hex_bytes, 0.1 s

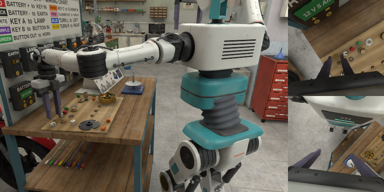R 230 42 1139, 0 100 0, -91 0 -42, 128. L -390 400 809, 0 100 0, 47 0 88, 36. Base. Camera 1264, 0 36 93, 100 -1 0

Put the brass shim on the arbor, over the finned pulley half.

8008008008008008000008007FF81A800800800B71800800800
